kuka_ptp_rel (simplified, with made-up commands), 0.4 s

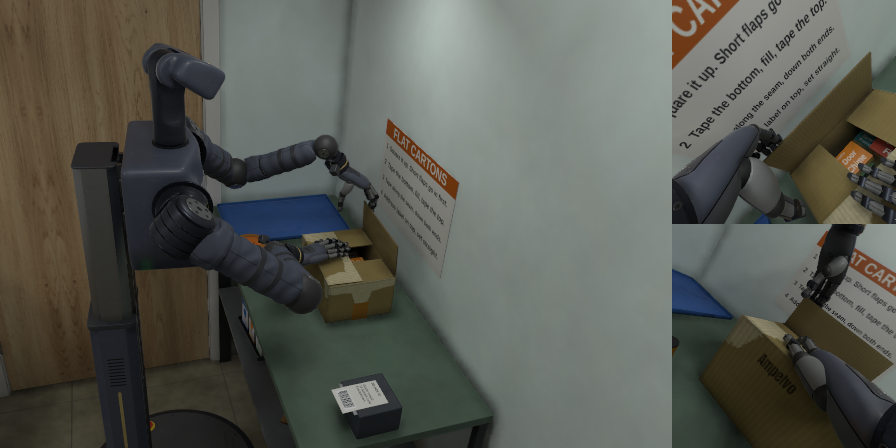R joints 52 -1 -105 86 -15 -66 95, 463 192 74, 41 21 -89, 80 39 46, 29, tips 56 104 73, 27 143 94, 5 154 101, -17 146 97, -40 123 85. L joints 34 40 -21 103 40 -82 18, 586 287 228, 2 0 -100, -99 12 -2, 81, tips 15 1 124, 21 -96 125, 4 -94 125, -12 -96 121, -27 -92 108. Torso joints 769. Base. Camera 71 -1350 1153, 23 83 -50, 97 -22 8

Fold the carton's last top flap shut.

R: PTP_REL {A1 0.01, A2 0.06, A3 0.02, A4 -0.03, A5 0.02, A6 0.10, A7 0.00}
R: GRIP(29.6)
R: SET_index({index_x 0.0, index_y -0.1, index_z 1.4})
R: SET_ring({ring_x -0.4, ring_y 1.6, ring_z -2.6})
R: SET_little({little_x 0.0, little_y 0.0, little_z 1.0})
L: PTP_REL {A1 -11.26, A2 3.34, A3 3.48, A4 9.24, A5 -2.79, A6 5.87, A7 3.90}
L: GRIP(69.6)
